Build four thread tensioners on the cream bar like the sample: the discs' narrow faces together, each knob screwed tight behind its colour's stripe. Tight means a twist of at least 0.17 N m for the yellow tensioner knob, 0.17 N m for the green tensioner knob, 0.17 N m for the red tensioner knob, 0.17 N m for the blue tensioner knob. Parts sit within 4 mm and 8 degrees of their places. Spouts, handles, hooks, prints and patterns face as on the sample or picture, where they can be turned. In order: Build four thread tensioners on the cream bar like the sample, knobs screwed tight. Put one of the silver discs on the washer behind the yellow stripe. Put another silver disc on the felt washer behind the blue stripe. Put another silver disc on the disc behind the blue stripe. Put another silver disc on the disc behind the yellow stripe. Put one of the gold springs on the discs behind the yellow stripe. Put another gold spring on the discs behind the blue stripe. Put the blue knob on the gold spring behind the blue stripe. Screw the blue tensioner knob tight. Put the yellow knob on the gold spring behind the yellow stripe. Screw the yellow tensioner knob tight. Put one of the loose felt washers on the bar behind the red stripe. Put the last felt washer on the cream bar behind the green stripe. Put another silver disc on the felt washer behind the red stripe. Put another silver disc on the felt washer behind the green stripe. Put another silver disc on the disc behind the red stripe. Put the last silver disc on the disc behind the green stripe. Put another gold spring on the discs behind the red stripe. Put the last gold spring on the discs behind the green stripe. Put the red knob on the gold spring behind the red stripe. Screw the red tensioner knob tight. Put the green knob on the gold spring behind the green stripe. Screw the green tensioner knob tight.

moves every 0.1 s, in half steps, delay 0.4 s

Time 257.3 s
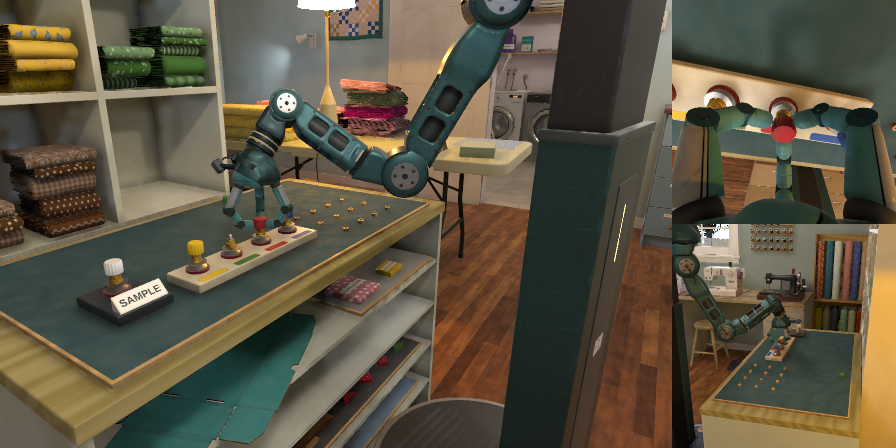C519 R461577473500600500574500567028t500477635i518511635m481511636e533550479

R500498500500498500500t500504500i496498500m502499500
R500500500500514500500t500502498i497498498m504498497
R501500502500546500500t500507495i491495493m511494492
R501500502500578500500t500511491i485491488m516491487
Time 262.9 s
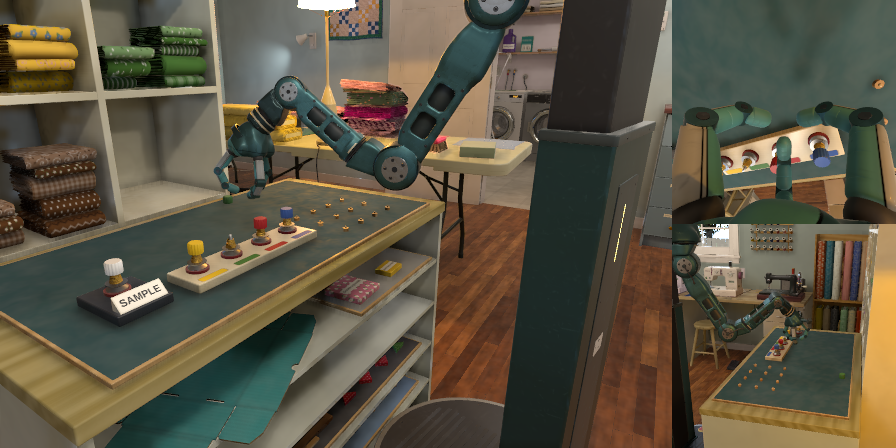C519 R449567502481598499598519501033t500475636i521512636m478512636e531548487

R458508597504514521500
R458508597506514520500
R459512595506512520500
R459516595506510520500
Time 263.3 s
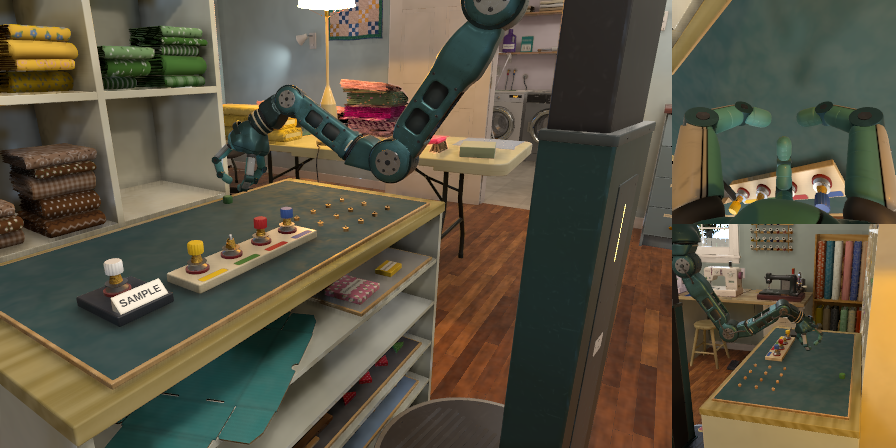C519 R440568523467594503594533488033t500475636i521512636m478512636e530546494

R461522590505510518500
R462528582506508517500
R473536561506506513500
R483542540503504508500
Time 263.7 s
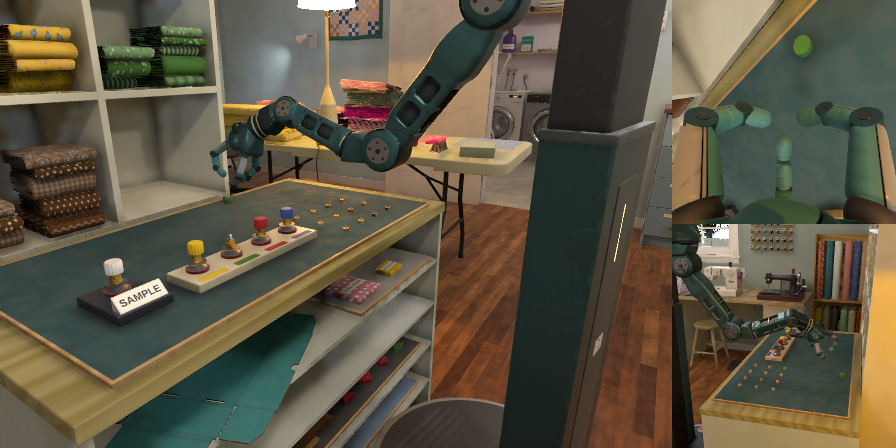C519 R430570545454588510586547480033t500475636i521512636m478512636e527541502

R493538519
R498530504501502502500
R499518498
hold
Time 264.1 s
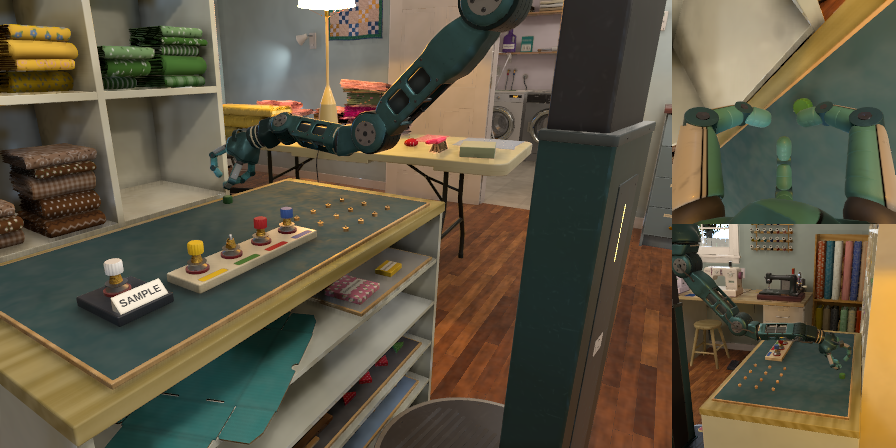C519 R422576563445582516579557477033t500475636i521512636m478512636e521533511

hold
hold
hold
R499510498
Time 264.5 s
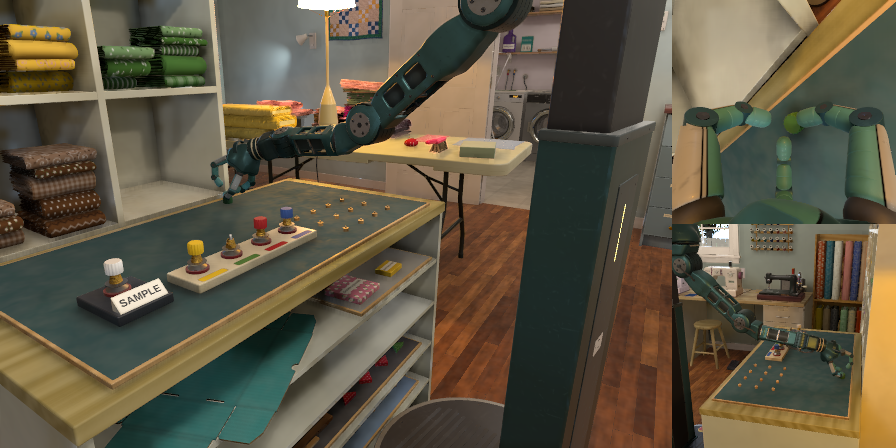C519 R422582566444581517577559476033t500475636i521512636m478512636e519530513

R497520499
R497522499
R500520500t500503500i498499500m502499500
R500514500t500506500i496498500m504498500
hold
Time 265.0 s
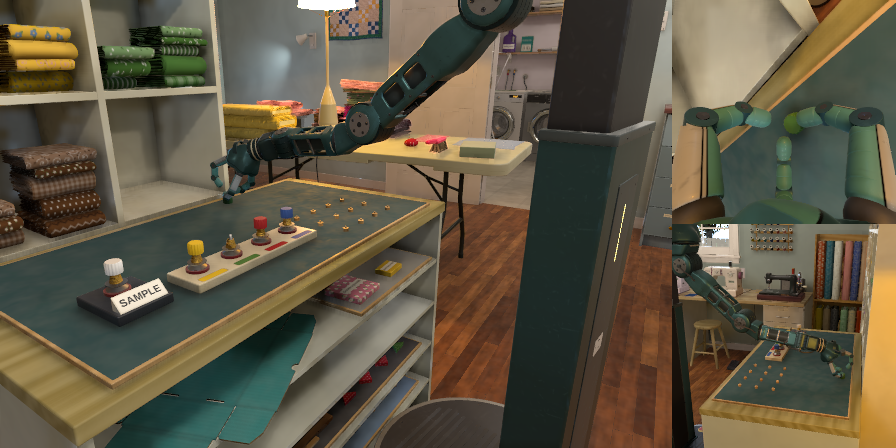C519 R421583565444581517577559476033t500475636i521512636m478512636e519529513

R502502499i496498500m504498500
Rt500503500i501500500m499500500
R508500495
R518498488t500503500
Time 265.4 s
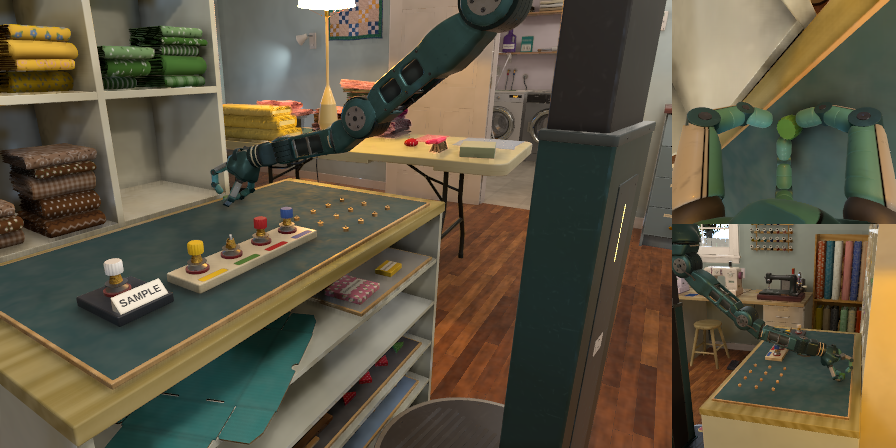C519 R421587565444581517577559476029t500478636i520512636m480512636e517526515

R530500483t500503501
R536498479t500503500
R540500477t500504500
R540500477t500500499i497499499m503498499
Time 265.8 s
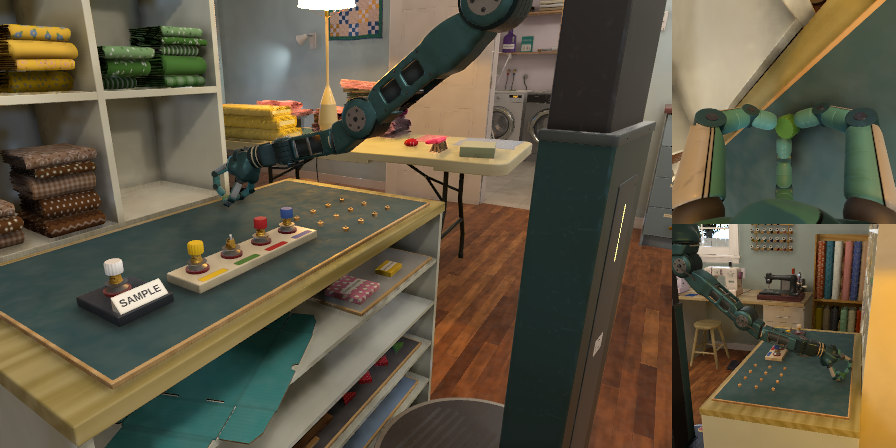C519 R422587565444581517577559476025t500482636i519511637m481511637e518528514

R538500478
R536502479
R531502482
R525502486m501499500
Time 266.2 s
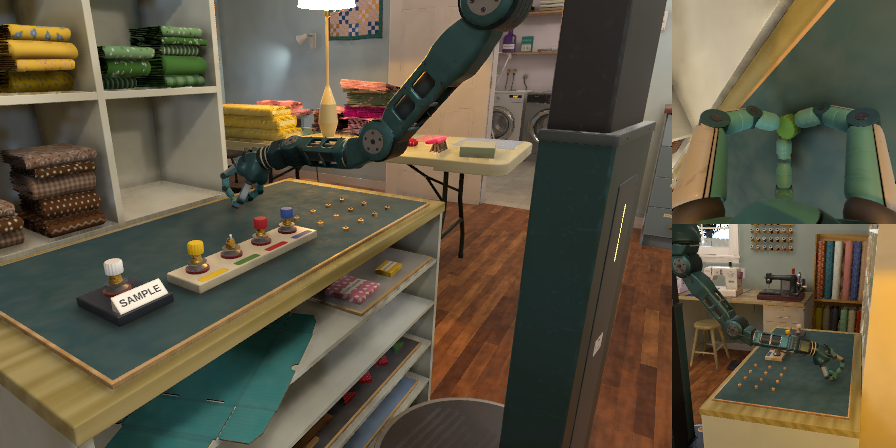C519 R429587561444581518577559476023t500486637i520511637m480511637e527539507

R513502491i499500500m501500500
R503502498i501500500m499500500
Rt500499500i502501500m499501500
Rt500498500i502501500m498501500
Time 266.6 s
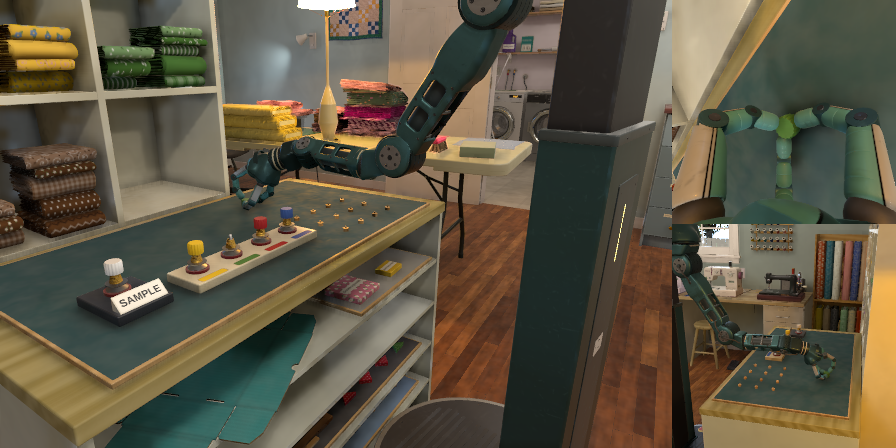C519 R436587556444581518577559476022t500484636i519511636m482511636e536546502

Rt500497500i503502500m497502500
Rt500496500m497502500
Rm499501500
hold
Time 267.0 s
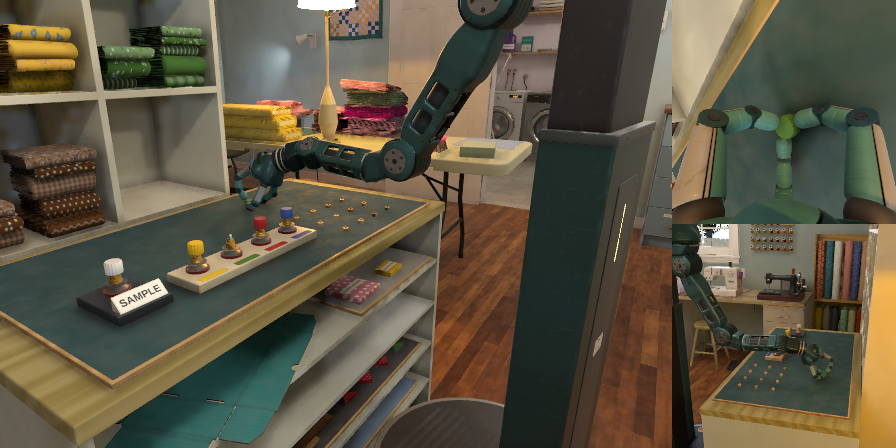C519 R439587555444581517577559476023t500484636i519511636m481511636e537547501

hold
hold
R500502500498496489500
R498504501497490478500
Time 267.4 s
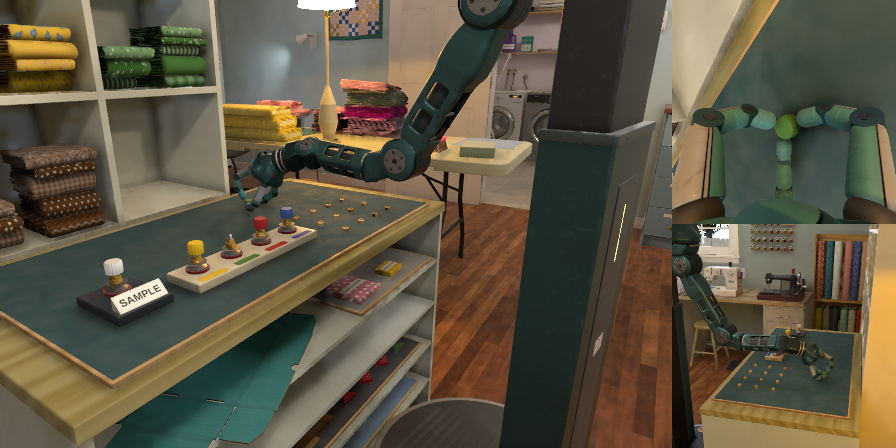C519 R439588555444581517577559476030t500480636i522513636m478512637e537547501

R498504501496488472500
R500504500494490473500t500499500i499499500
R500504500494490473500
R500504500496490472500
R500504500496490472500
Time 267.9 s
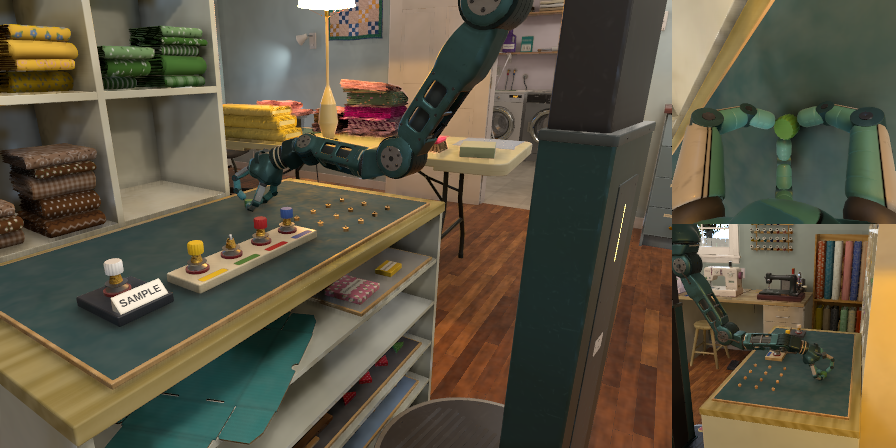C519 R439588555450585515583552478031t500480636i522513636m479512637e535546503

R500504500494490473500
R500502500495490474500
R500502500495490474500
R498502501494490473500
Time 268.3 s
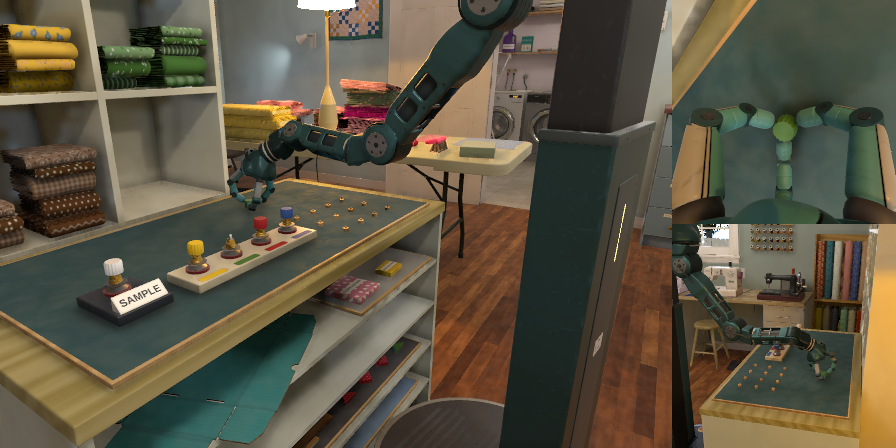C519 R439589555468595508593533483030t500479636i521512636m479512636e527539508

R498502501495490474500
R500500500497494485500t500499500
R501500497499498496500t500498500
Rt500497500
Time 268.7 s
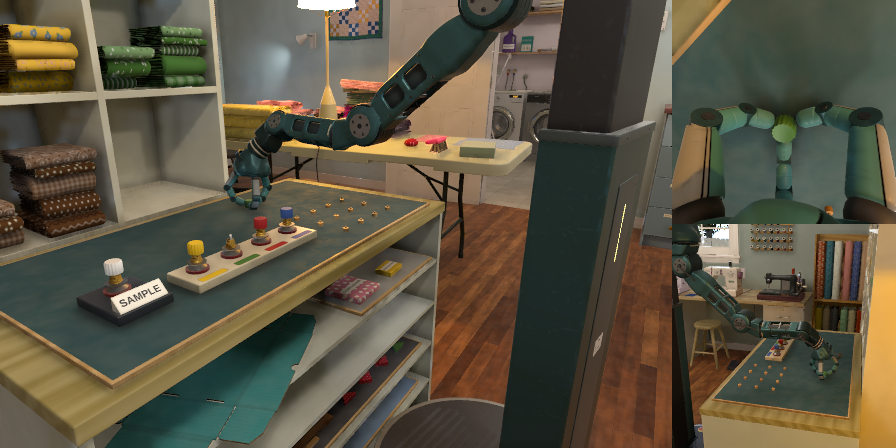C519 R440590555488599503599512490030t500479636i521512636m479512636e518529513

R500500500
hold
hold
hold
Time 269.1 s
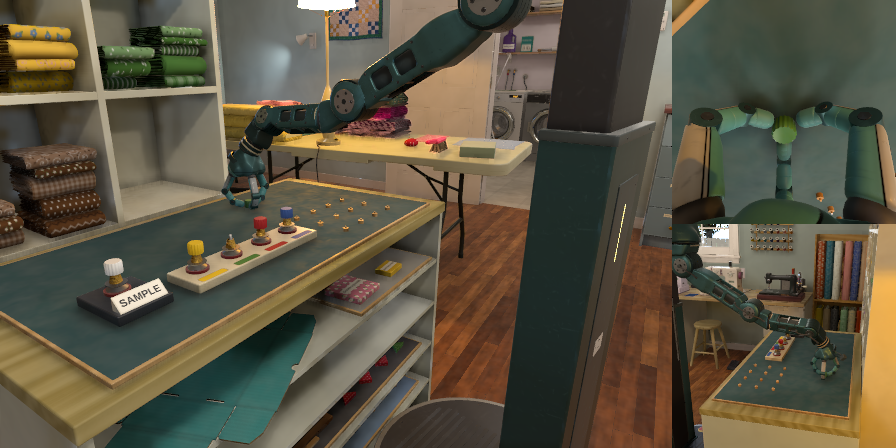C519 R440590555500600500600500494031t500478636i521512636m479512636e511518517

hold
Rt500503500i498499500m502499500
Rt500505500i496498500m504498500
Ri496498500
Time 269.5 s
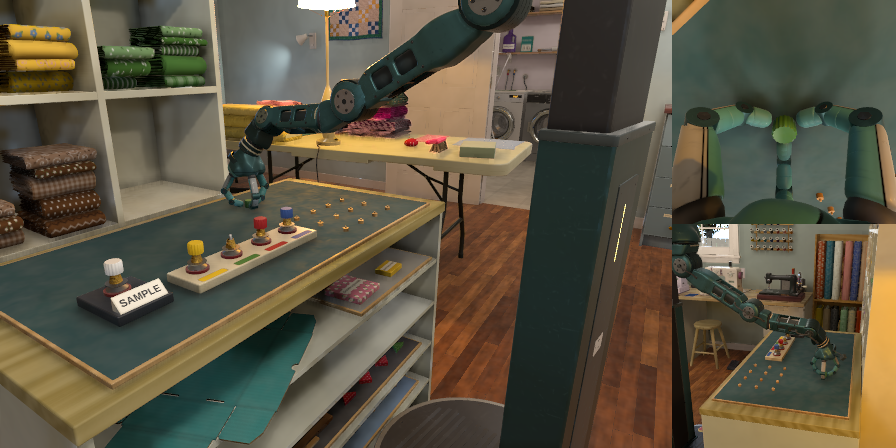C519 R440590555500600500600500494032t500476636i521512636m479512636e511518517

Rt500504500i496498500m504497500
Rt500503500i496498500m504497500
Rt500499500i499499499m501499499
Rt500500498i497498497m503498497
Rt500503497i494497495m506497495
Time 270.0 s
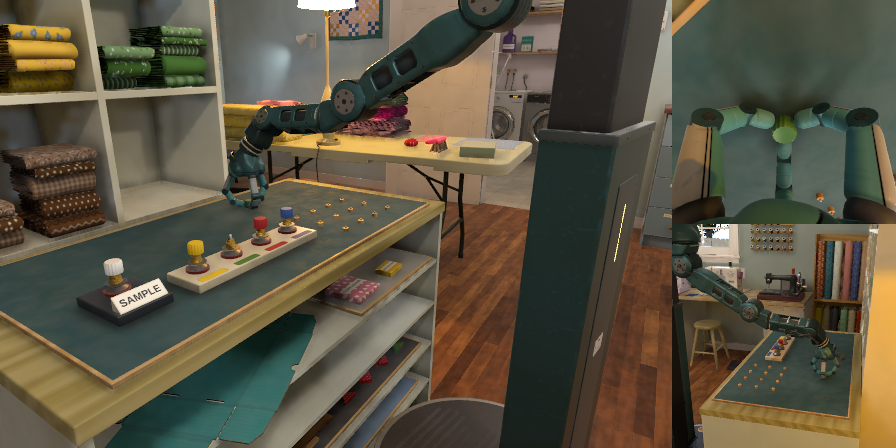C519 R440590555500600500600500494025t500480636i518511636m482511636e511518517

Rt500504497i494496496m506496496
hold
hold
Rt500503499
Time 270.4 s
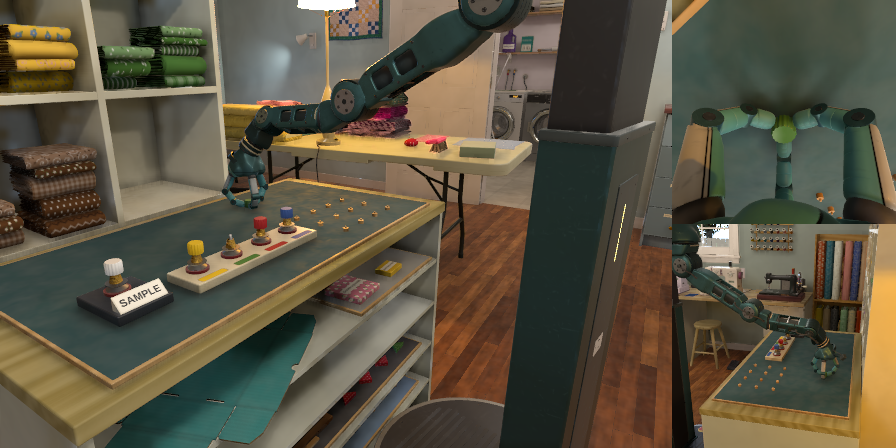C519 R440590555500600500600500494023t500480636i517510636m483510636e511518517

hold
hold
R502492499
R502484499
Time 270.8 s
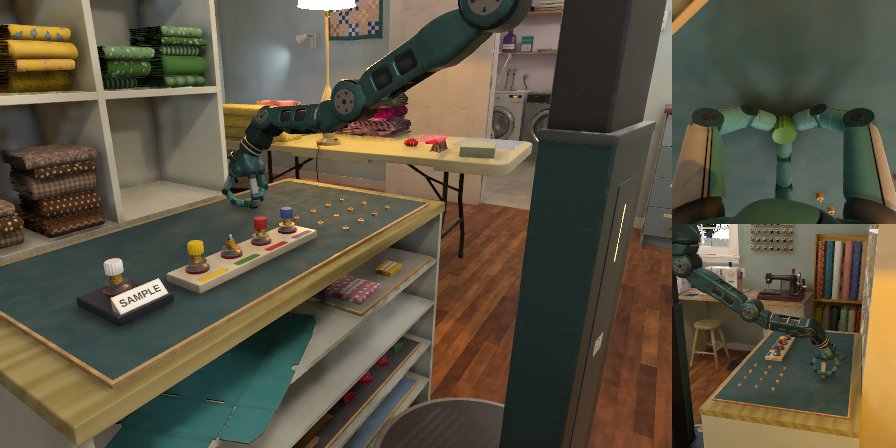C519 R440590555500600500600500494021t500481635i516509635m484509635e511518517

R501476494500498500500
R501468490500496500500
R502462477500490500500
R503460465500484500500
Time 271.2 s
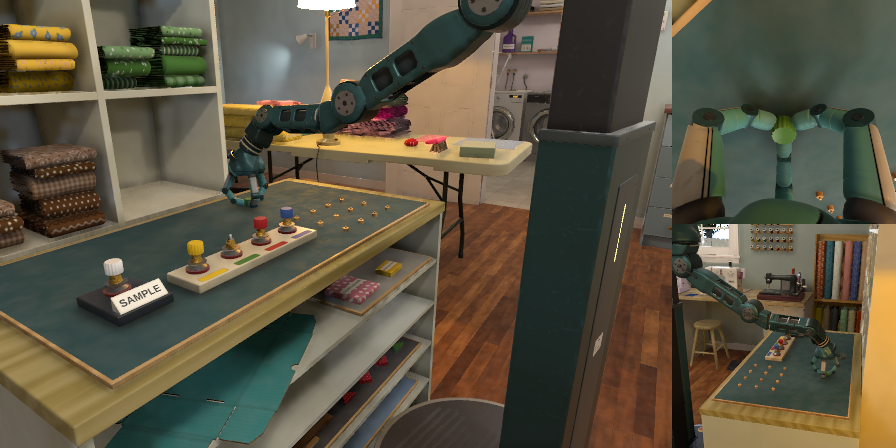C519 R440590555500600500600500494021t500481635i516509635m484509636e511519517

R506464451499478498500
R507468441499474498500
R507474434500472500500
R508480431500470500500
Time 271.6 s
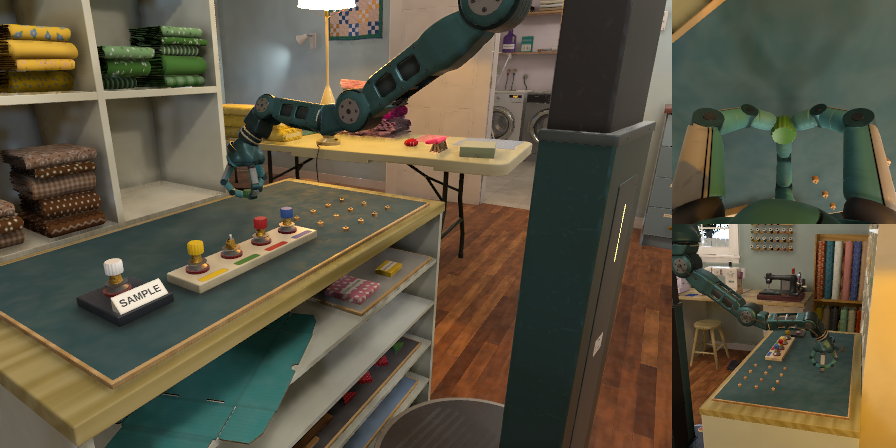C519 R440582551499600500600501500021t500481635i516509635m484509636e513523514

R506484429499468498500
R506484429499468498500
R507488426499468498500
R507490426500466500500
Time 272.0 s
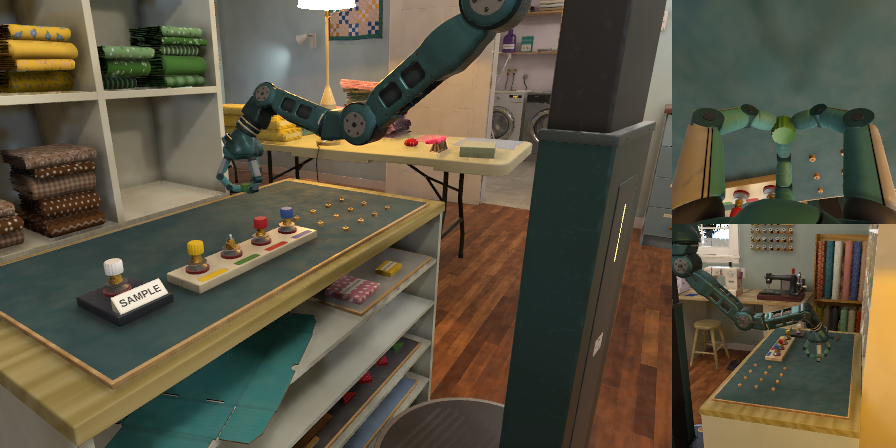C519 R442576540499600500599501517021t500481635i516509635m484509636e515529509

R508492428500466500500
R507492426497466499500
R507494426497466499500
R506494429499464498500
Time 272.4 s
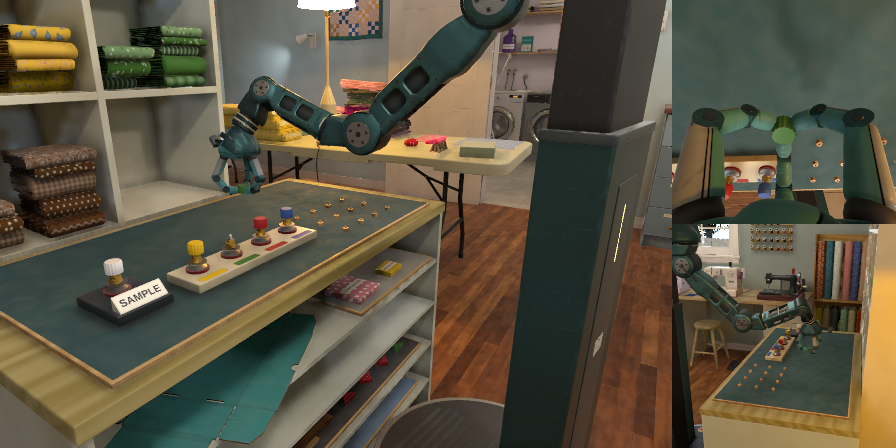C519 R443572522500600501590500543021t500481635i516509635m484509636e516533502

R508496428499464498500
R507498426500464500500
R507498426500464500500
R507498426499464498500
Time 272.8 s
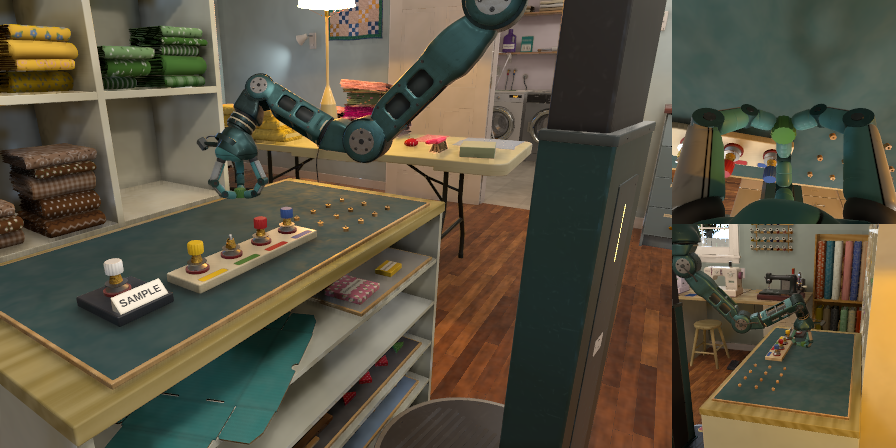C519 R445571505499600500576500565021t500481635i516509635m484509636e517536496

R507498426499464498500
R508498428498464501500i495496498m505496497
R508498428498464501500i496496498m505496497
R508500428499464498500i495496497m505496496
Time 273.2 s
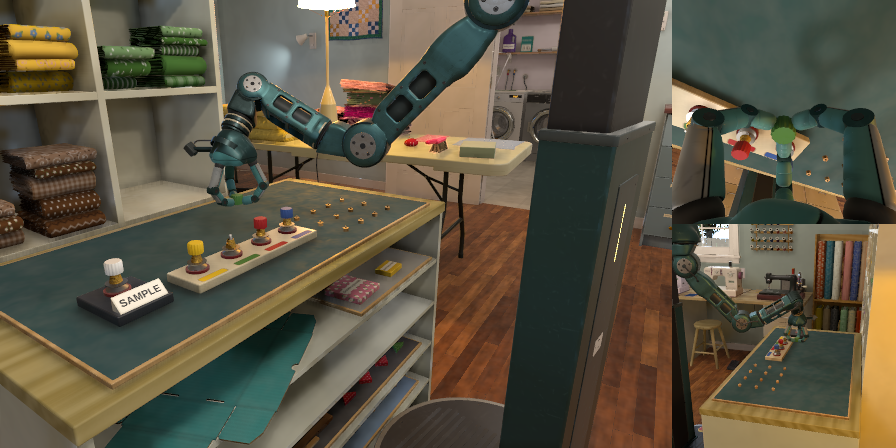C519 R447570489500600501554500584021t500481635i516509635m484509636e516537490

R506502432499466498500i495496497m505495497
R506502436500468500500i495496497m505495497
R506504446500472500500i495496497m505495497
R505504456500478500500i495496497m505495497
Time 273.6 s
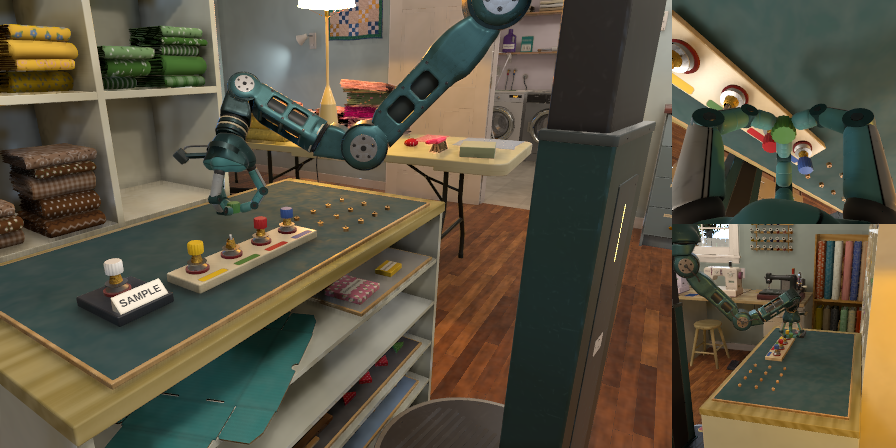C519 R448570473500600500529500596021t500481635i516509636m484509636e515537483

R505508468499484498500i495496496m505495496
R502510477497488499500i495496496m505495496
R501514490i495496496m505495496
R501514497i496496497m505495496
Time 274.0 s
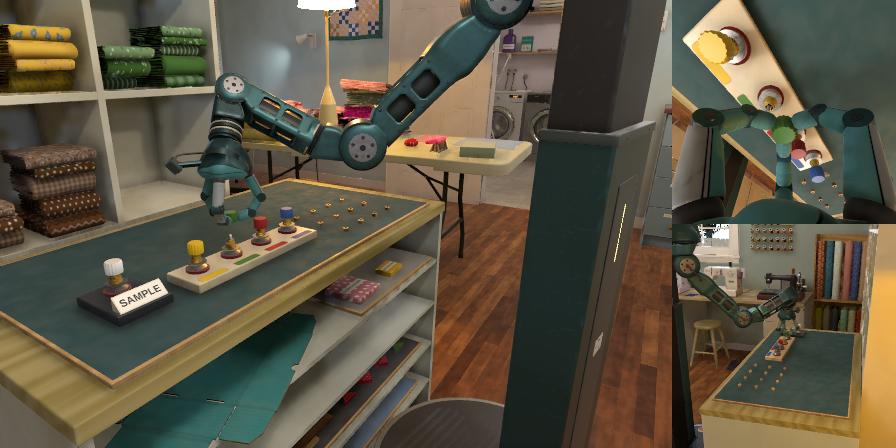C519 R449571460500600500507500600021t500481635i516509636m484509636e513536477

Ri496496497m505495496
R500502500i496496497m505495496
Ri496496497m505495496
Ri496495497m505495496
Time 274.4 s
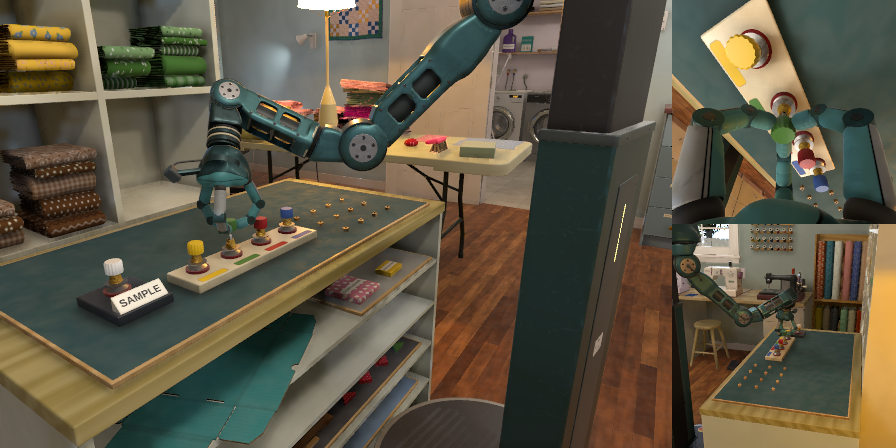C519 R450573456500600499499501600021t500481635i516509635m484509636e512536475

Ri496495497m505495496
Ri496495497m505495496
Rt500503498i496495497m504495496
Ri496495497m504495496
Ri496495497m504495497
R501504502i496495497m505495497
R501508502i496495497m505495497
R501508502500508500500i496495498m505495497
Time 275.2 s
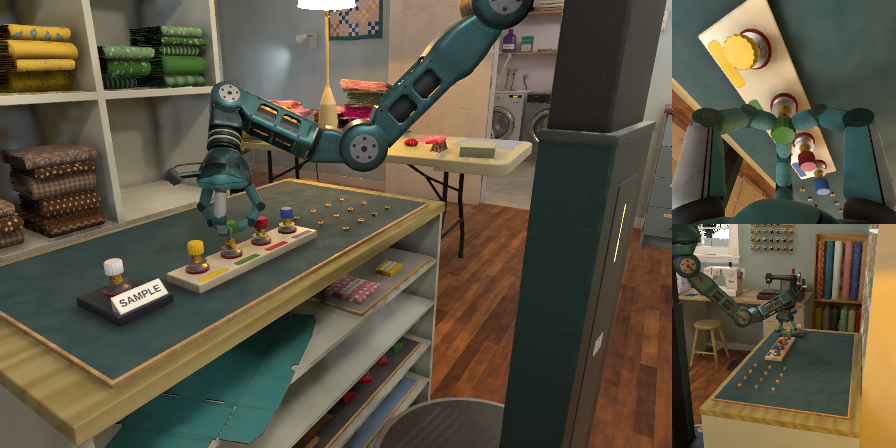C519 R450574456500600499500501600021t500481635i516509635m484509636e513536475

R500508500501516502500i496495497m505495496
R500506500501522502500i496495497m505495496
R500506500500524500500i496495497m504495497
R500506500500522500500i496495497m504495497
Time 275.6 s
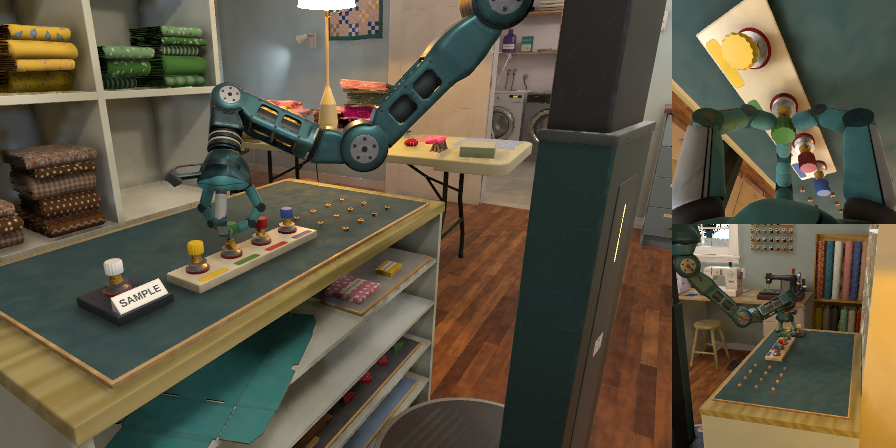C519 R450575456500600499500501600021t500481635i516509635m484509636e513536475

R501506502500518500500i496495497m504495497
R501504502500512500500i496495497m504495497
Ri496495497m504495497
Ri496495497m504495497
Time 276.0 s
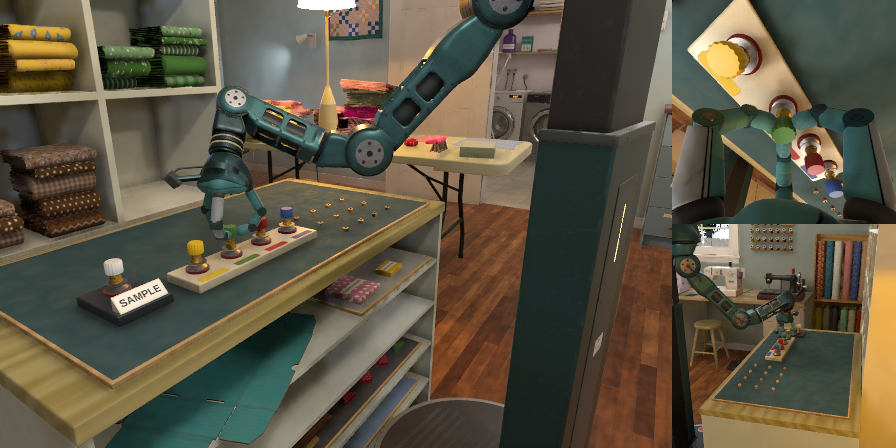C519 R450576456500600500515500599021t500481635i516509636m484509636e516539475

Ri496495497m504495497
Ri497496498m503496498
R500504500500506500500t500501500i499499500m501499500
R500504500500514500500t500499500i501500500m499500500
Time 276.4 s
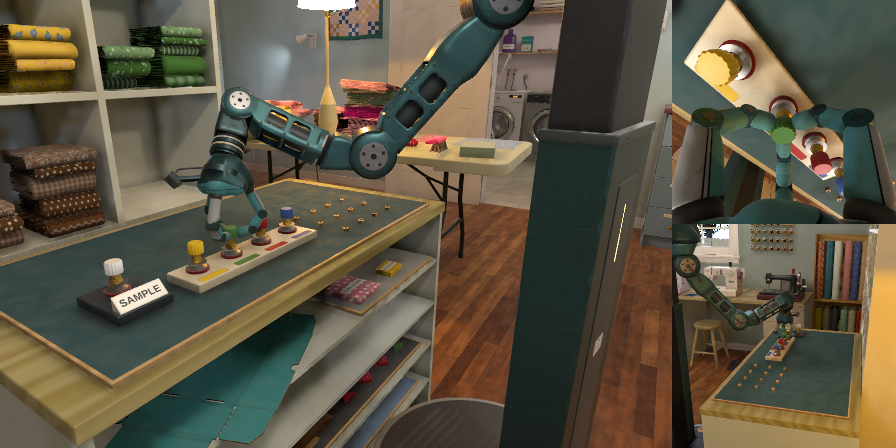C519 R450577456500600500524500597021t500481635i516509635m484509635e517540474

R501504502500514500500t500498500i501501500
R501502502502510499500t500498500i502501500m498501500
R500492500502506499500t500497500i502501500m498501500
R500480500500502500500i502501500m498501500
R500470500i502501500m498501500
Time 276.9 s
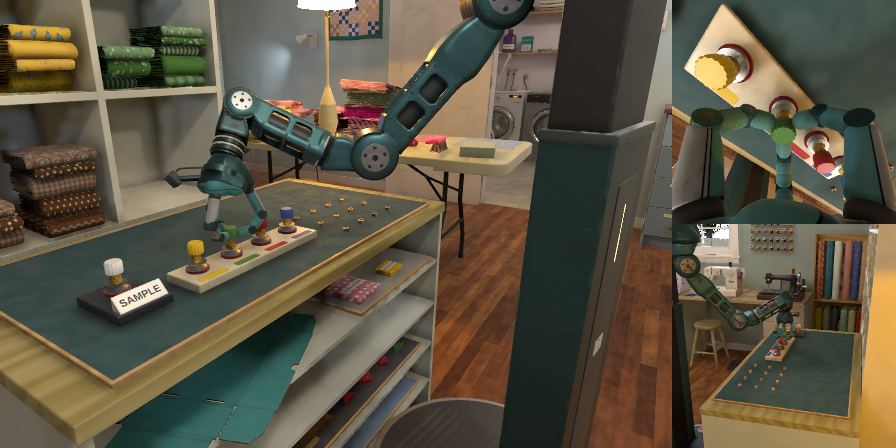C519 R450577456499600500530501595023t500480635i517510635m483510635e518540474

R501466502t500499501m498501501
R504478509t500499501i502501501m498501501
R505496518
R504510514
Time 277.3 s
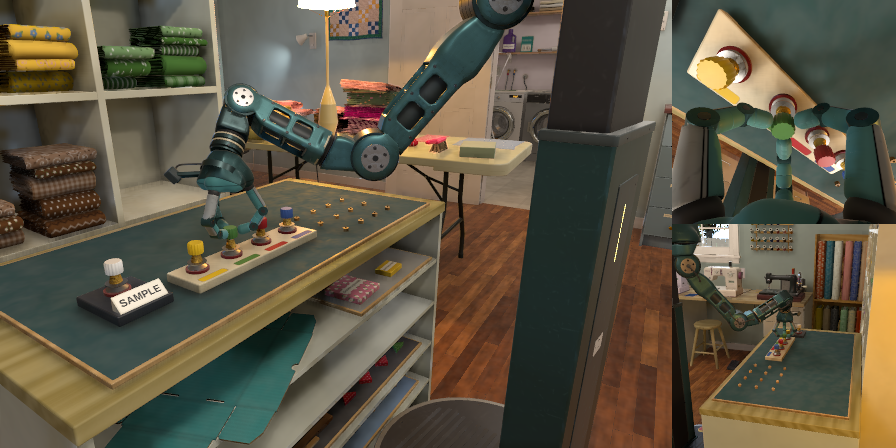C519 R450574456500600500534500594028t500477635i519511635m481511635e518540474

R503516508
R502512503
hold
R501508502t500499502
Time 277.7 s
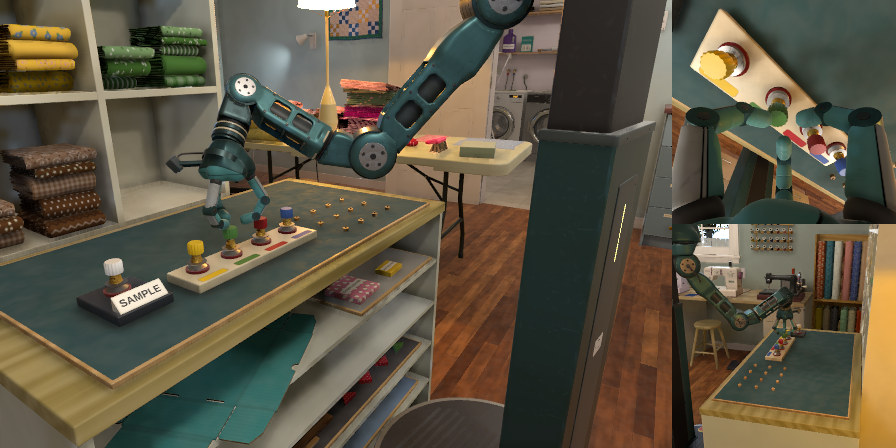C519 R451571458500600500534500594031t500476636i521512636m479512636e517540475

hold
R499508506
R488508518t500499503
R481508529
R503508534
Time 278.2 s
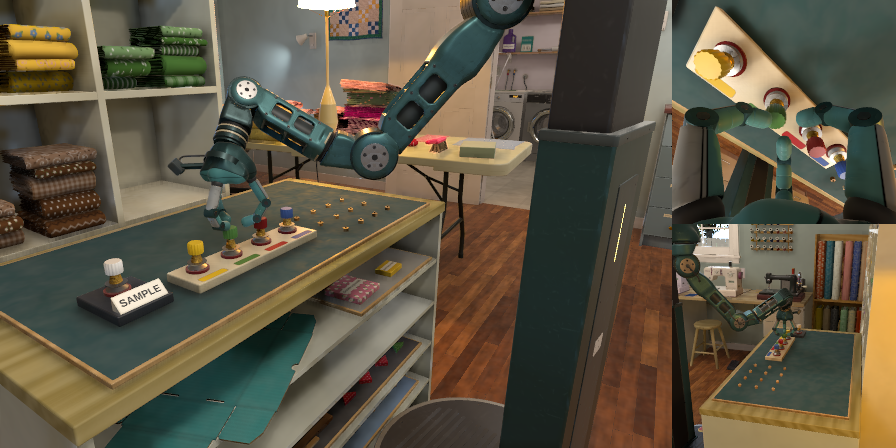C519 R451572459499600500534501594031t500476635i521512636m479512636e518540475

R528508529
R542508502
R535508473t500498503
R504508459
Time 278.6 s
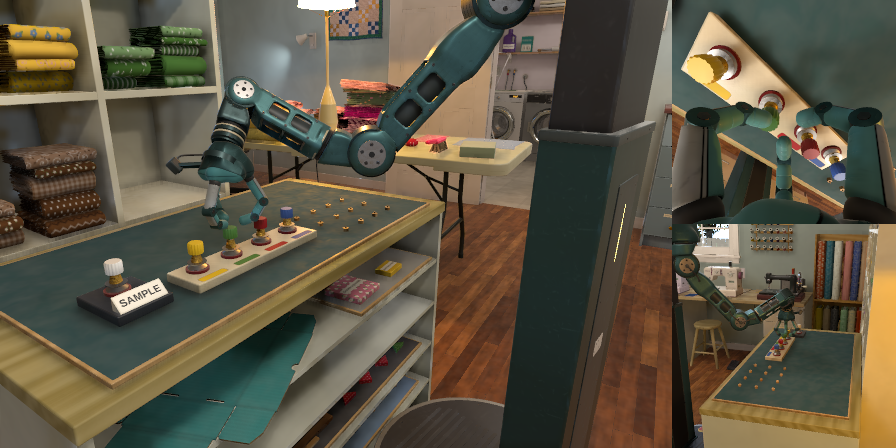C519 R449572461499600499533501594031t500476635i521512636m479512636e516539477

R473508465
R459508496
R464508526t500495504
R494508542t500495504
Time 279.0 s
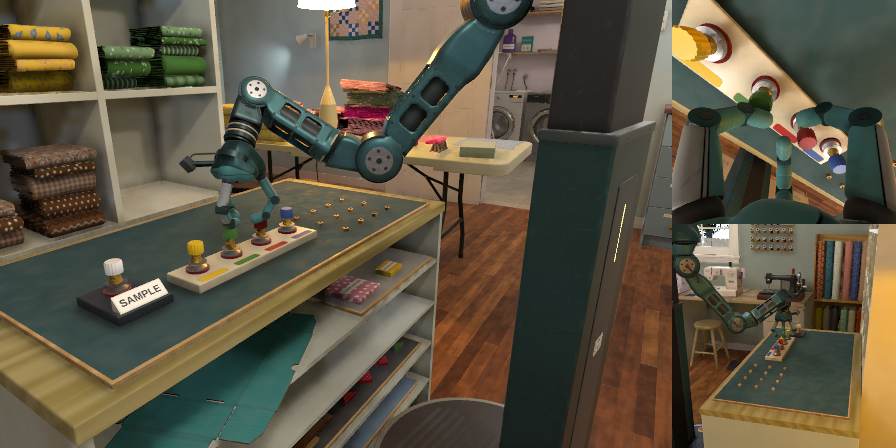C519 R455572462499600499534501594031t500477636i521512636m479512636e521543477

R522508538t500495504
R540510510
R539510479
R514510462
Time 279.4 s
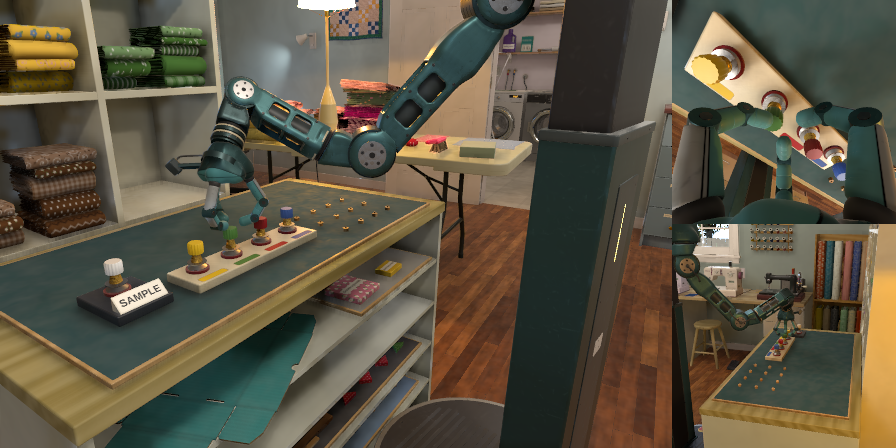C519 R449572460500600500533501594031t500477636i521512636m479512636e516539476

R484510460t500498502
R462508486
R459508517t500496503
R483508540t500496503
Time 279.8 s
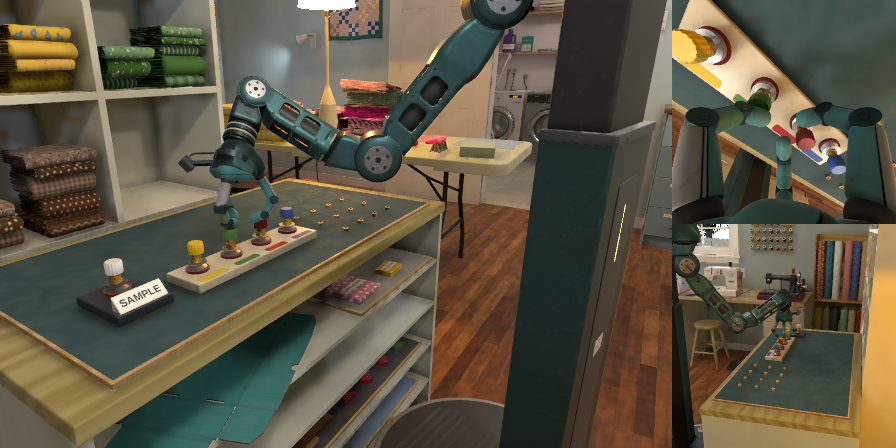C519 R454572463499600499534501594032t500475637i521512636m479512636e521542477

R514508541
R538510518
R543510489
R520510465
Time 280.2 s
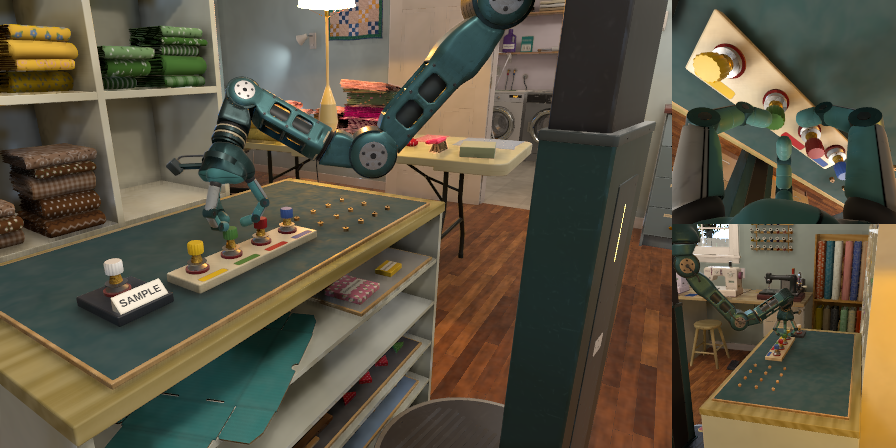C519 R449572460500600500533501594031t500476636i521512636m479512636e516539476

R492510458t500499503
R467508479
R457508507t500496504
R477508534
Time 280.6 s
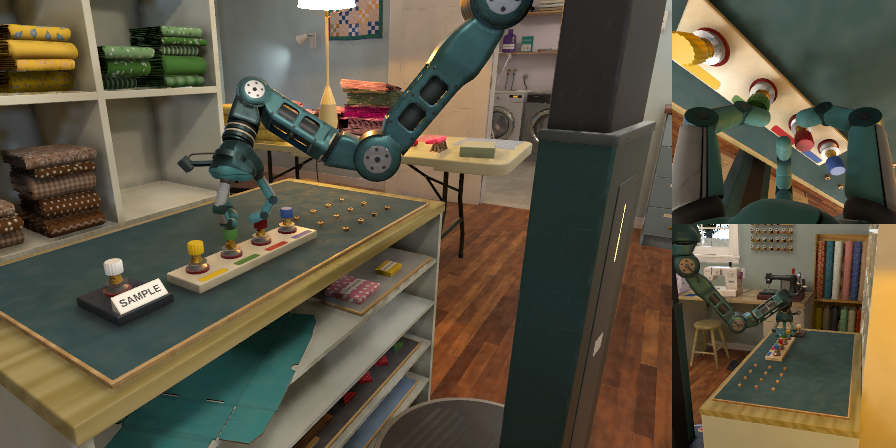C519 R454572463499600499534501594032t500474637i521512636m479512636e521542478

R505508544t500495503
R532510527t500496503
R545510499
R529510472t500499502
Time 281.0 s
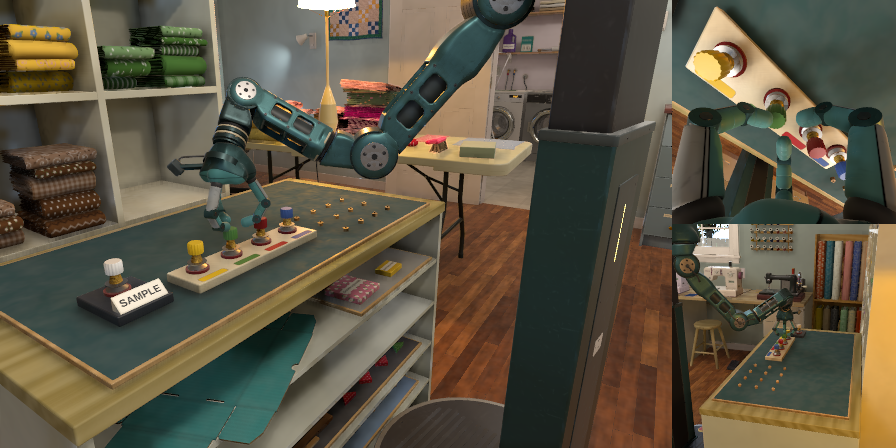C519 R451572458499600500533501594031t500477636i521512636m479512636e517539476

R502510456t500499502
R473508470
R456508498
R470508527
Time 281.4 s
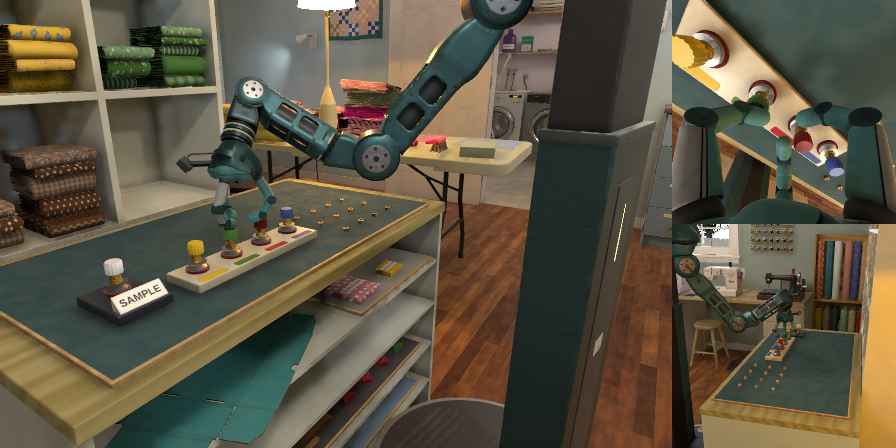C519 R454572464499600499534501594033t500474637i521512636m479512636e520542478

R495508544
R525508534
R544508509
R535510477
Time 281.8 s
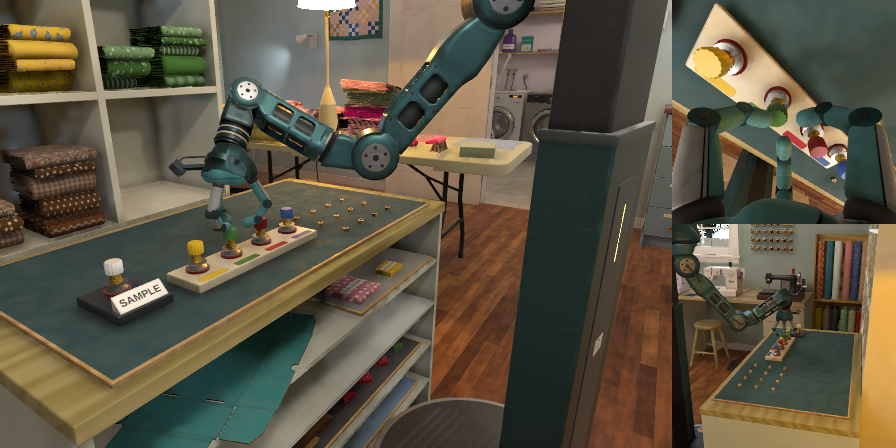C519 R450572459500600500533500594031t500476636i521512636m479512636e517540476

R511510457t500500502
R480508465
R459508488t500497503
R464508518t500496503
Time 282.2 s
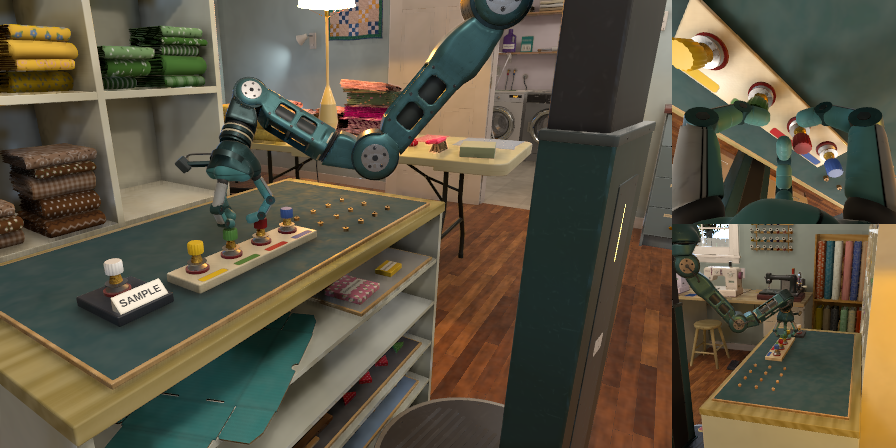C519 R453572464499600499534501594033t500474637i521512636m479512636e520542478

R485506543
R518508538t500496503
R541508519
R538508485
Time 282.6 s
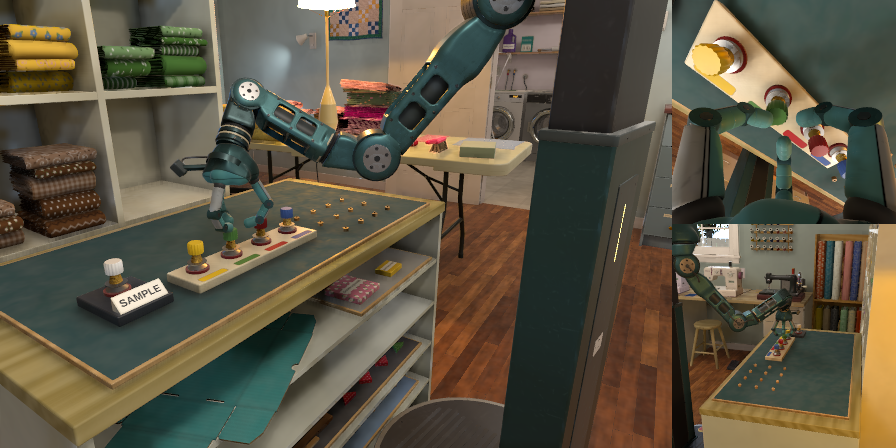C519 R451572458500600500533500594031t500477636i521512636m479512636e518540475

R520508461t500499502
R488508460
R463508479
R460506512
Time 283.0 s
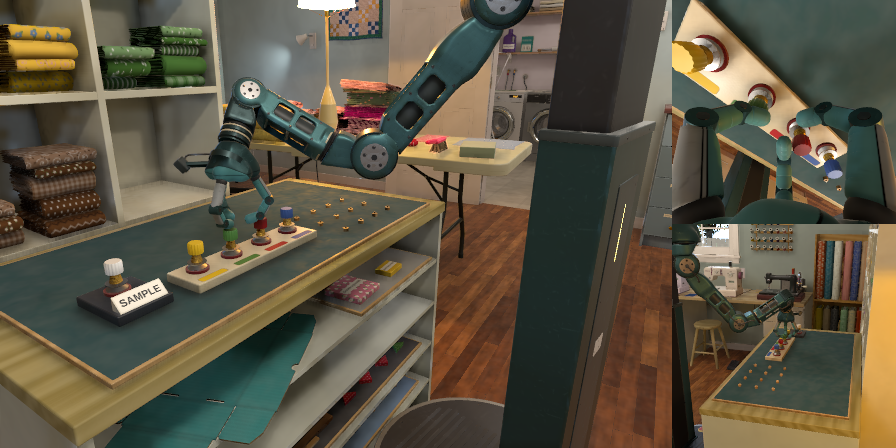C519 R453572464499600499534501594033t500474637i521512636m479512636e519541478

R476506537
R506508534
R529508519
R529510508
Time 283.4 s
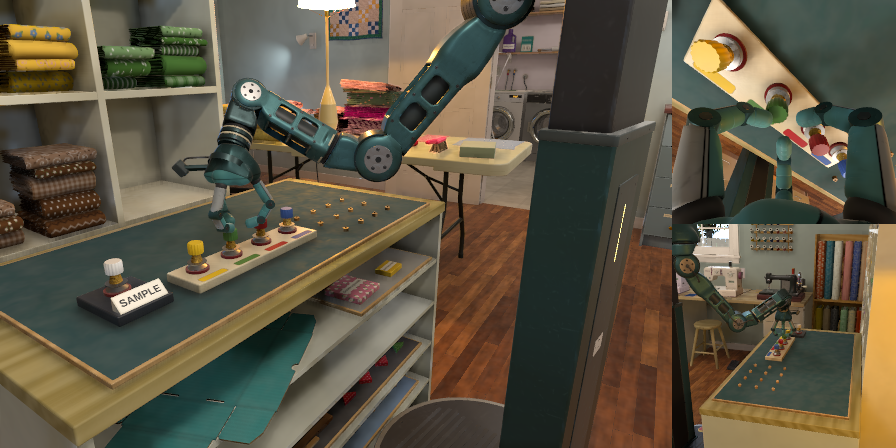C519 R451573458500600500534500594031t500477636i521512636m479512636e518541475

hold
Rt500500501
hold
R504506502
